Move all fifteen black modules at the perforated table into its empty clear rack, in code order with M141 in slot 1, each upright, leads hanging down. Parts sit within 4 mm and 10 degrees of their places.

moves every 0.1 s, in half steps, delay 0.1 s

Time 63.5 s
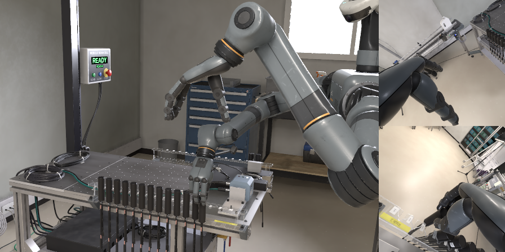C512 R514625549499600499465499406017t517529623i525563624m506563624r487540561e583560635 L506539459500600500598500478096t517513622i529394623m506393625r482393621e579557416

R490498477t504531487i499482493m500485493r500500497
R494498485499500502500
Rt504530488i499483494r500501498
R503500500t504529488m500486494
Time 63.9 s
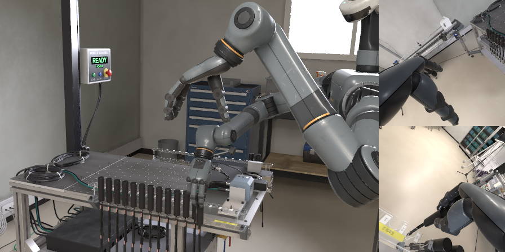C512 R512625545498600499465498406017t516529623i525563624m506563624r487541558e581560633 L506539458500600500598500478096t517513622i529394623m506393625r482393621e579557416

hold
Rt504527489i499484494m500487494r500501499
hold
Rt504526491i499485495r500501499
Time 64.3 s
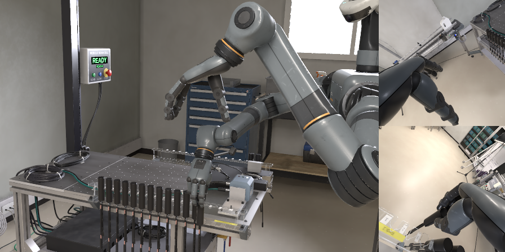C512 R513625546498600499465498407017t516529623i525563624m506563624r487542557e581561633 L506539459500600500598500478096t517513622i529394623m506393625r482393621e579557416

Rt504525491m500488495
hold
hold
hold
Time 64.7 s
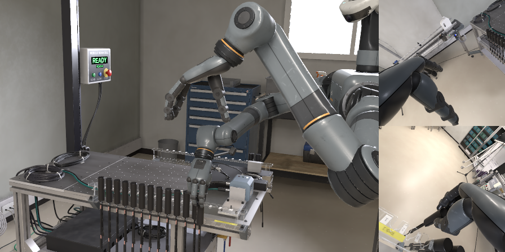C512 R513625546498600499465498407017t517529623i525564625m506563624r486542556e581561633 L506539459500600500598500478096t517513622i529394623m506393625r482393621e579557416

hold
hold
hold
hold
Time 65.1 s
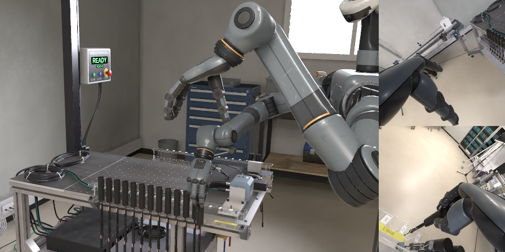C512 R513625546498600499465498407017t517529623i525564625m506563624r486542556e581561633 L506539459500600500598500478096t517513622i529394623m506393625r482393621e579557416

hold
R498484496
R496466495499502502500e493482502
R496440492498508503500e496472509
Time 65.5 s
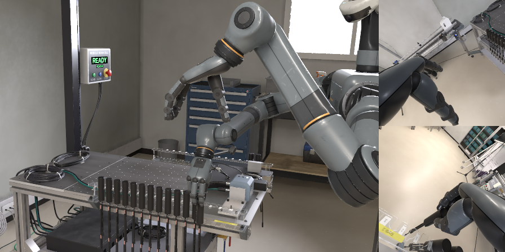C512 R512622545498600498464498407017t517529623i525564625m506563624r486542556e581559633 L506539459500600500598500478096t517513622i529394623m506393625r482393621e579557416

R497420490497512500500
R499402492497520500500
R501394498500526500500
R500386500500530500500
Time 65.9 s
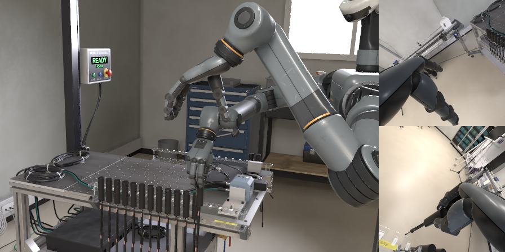C512 R512602543497600497451496413017t517529623i525564625m506563624r486542556e581551636 L506539459500600500598500478096t517513622i529394623m506393625r482393621e579557416

R502388501500530500500
R502388501500530500500
R502388501500530500500
R502388501500530500500e490448497
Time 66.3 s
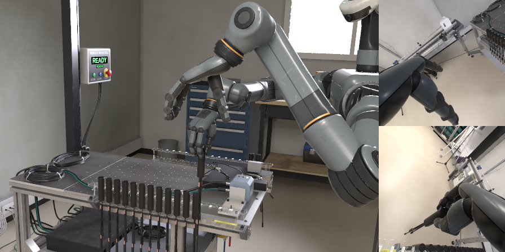C512 R513577544496600497433495426017t517529623i525564625m506563624r486542556e580542638 L506539459500600500598500478096t517513622i529394623m506393625r482393621e579557416

R502388501500532500500e491440496 Le500502500
R504390508500532500500
R508392516500534500500
R510400530500536500500
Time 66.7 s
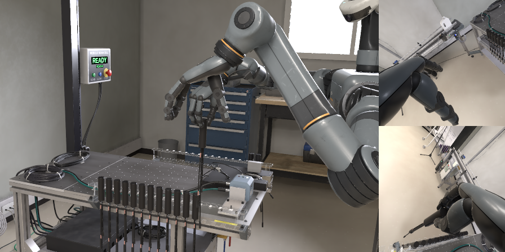C512 R514553546496600498417495445017t517529623i525564625m506563624r486542556e579530638 L506539459500600500598500478096t517513622i529394623m506393625r482393621e579557416

R513412545500538500500
R518430562500538500500
R523446575500538500500
R526464591500538500500t503524492e557474541
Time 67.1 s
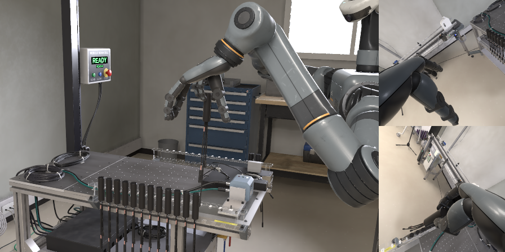C512 R518537558495600498404494471017t517529623i525564625m506563624r486542556e585522642 L506539458500600500598500478096t517513622i529394623m506393625r482393621e579557416

R529478600500538497500e570476546
R529490607500536497500e577484544
R527498609501534498500
R519502610501534498500
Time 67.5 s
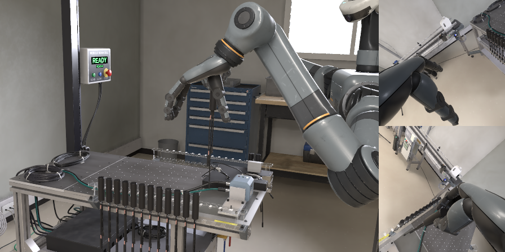C512 R524535581495600498400495498017t516529623i525563624m506562624r486542556e602518652 L506539459500600500598500478096t517513622i529394623m506393625r482393621e579557416

R509502610500534500500
R501502611500534500500
R496502610501532498500
R496500610501532498500
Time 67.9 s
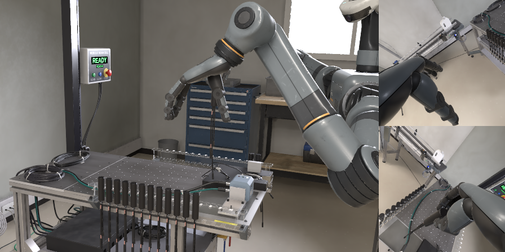C512 R524535605495600499403495523017t516529623i525563624m506562624r486542556e617517657 L506538459500600500598500478096t517513622i529394623m506393625r482393621e579557416

R498500612501534498500
R503500611500534500500
R509500610500534500500
R517500609500534500500
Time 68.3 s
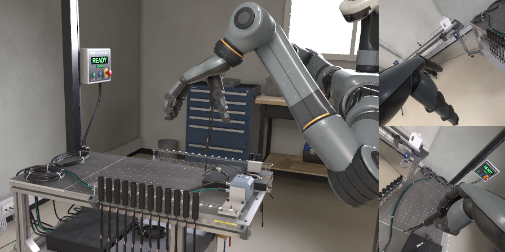C512 R525535629495600499412496547017t516529623i525563624m506562624r486542556e628515658 L506539459500600500598500478096t517513622i529394623m506393625r482393621e579557416

R525500609501536498500
R533500606501536498500
R539500603500536500500
R547498599500534500500
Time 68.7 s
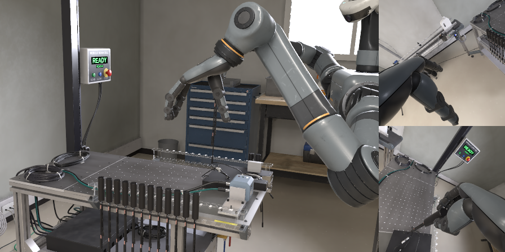C512 R531535653496600500428497569017t516529623i525563624m506562624r486542556e638512656 L506539459500600500598500478096t517513622i529394623m506393625r482393621e579557416

R554498594500534500500
R561498592501536498500
R566500588501536498500
R571498585500534500500
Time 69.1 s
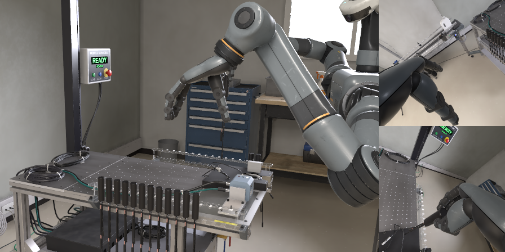C512 R546536676496600500451498587017t516529623i525563624m506562624r486542556e649506652 L506539459500600500598500478096t517513622i529394623m506393625r482393621e579557416

R575498583500532500500e545482477
R574502581501532498500
R574508581501534498500
R570526579501538498500
